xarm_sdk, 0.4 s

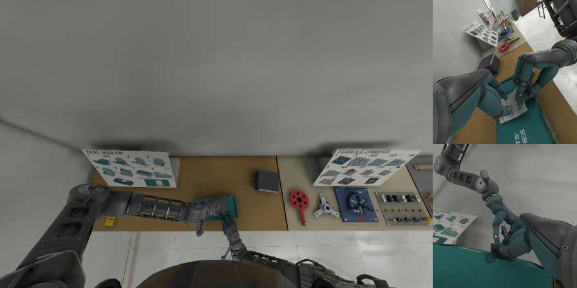R 145 -20 850, 78 50 -38, 47 -7 88, 0, tips 15 40 124, 17 50 125, 6 45 63, -10 43 56. L 182 -14 856, 0 -1 -100, -27 96 -1, 7, tips 15 -31 124, 15 -63 125, 6 -43 75, -10 -40 67. Base. Head 0 69. Camera 216 0 1696, 36 0 -93, 0 -100 0
right.set_servo_cartesian([144.7, -20.2, 849.8, 113.3, -16.9, 115.4])
right.set_gripper_position(0)
right.move_thumb(15.0, 40.0, 124.2)
right.move_index(16.8, 50.3, 125.2)
right.move_middle(6.3, 44.6, 62.9)
right.move_ring(-10.3, 43.0, 55.9)
left.set_servo_cartesian([181.6, -14.5, 856.0, -179.6, -0.2, -164.2])
left.set_gripper_position(66)
left.move_thumb(15.0, -30.7, 124.2)
left.move_index(15.5, -62.8, 125.1)
left.move_middle(6.3, -43.4, 74.7)
left.move_ring(-9.8, -40.3, 66.5)
base.move(0.0, 0.0, 0.0)
head.move(0.0, 68.7)

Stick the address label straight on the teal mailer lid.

right.set_servo_cartesian([146.0, -20.0, 852.3, 113.3, -16.9, 115.4])
right.move_thumb(15.0, 35.6, 124.2)
right.move_index(15.7, 54.9, 125.5)
right.move_middle(6.2, 44.2, 63.1)
right.move_ring(-10.3, 43.0, 55.8)
left.set_servo_cartesian([178.7, -15.0, 836.3, -179.6, -0.2, -164.2])
left.set_gripper_position(65)
left.move_thumb(15.0, -31.3, 123.9)
left.move_index(15.3, -63.2, 125.2)
left.move_middle(5.4, -43.3, 74.2)
left.move_ring(-9.8, -41.0, 66.0)
base.move(0.0, 0.1, 0.0)
